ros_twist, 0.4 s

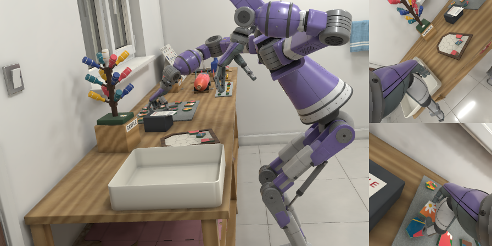R 653 -218 35, -9 1 -100, 98 -16 -9, 26, tips 17 19 107, 16 75 107, 6 43 64, -10 42 56. L 232 412 285, -27 18 -94, -94 16 30, 96, tips 15 12 123, 21 -106 124, 4 -106 125, -12 -107 122. Base. Camera 211 1840 560, 15 -95 -27, -99 -12 -11

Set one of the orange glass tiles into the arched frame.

right_twist: {linear: {x: -0.258, y: 0.037, z: 0.038}, angular: {x: -0.01, y: -0.01, z: 1.35}}
right_gripper: {position: 0.011}
right_thumb: {thumb_x: 0.000, thumb_y: 0.000, thumb_z: 0.000}
right_index: {index_x: 0.000, index_y: 0.000, index_z: 0.000}
right_middle: {middle_x: 0.000, middle_y: 0.003, middle_z: -0.001}
right_ring: {ring_x: 0.000, ring_y: 0.000, ring_z: 0.000}
left_twist: {linear: {x: 0.000, y: 0.000, z: 0.000}, angular: {x: 0.00, y: 0.00, z: 0.00}}
left_gripper: {position: 0.096}
left_thumb: {thumb_x: 0.000, thumb_y: 0.000, thumb_z: 0.000}
left_index: {index_x: 0.000, index_y: 0.000, index_z: 0.000}
left_middle: {middle_x: 0.000, middle_y: 0.000, middle_z: 0.000}
left_ring: {ring_x: 0.000, ring_y: 0.000, ring_z: 0.000}
cmd_vel: {linear: {x: 0.000, y: 0.000}, angular: {z: 0.000}}
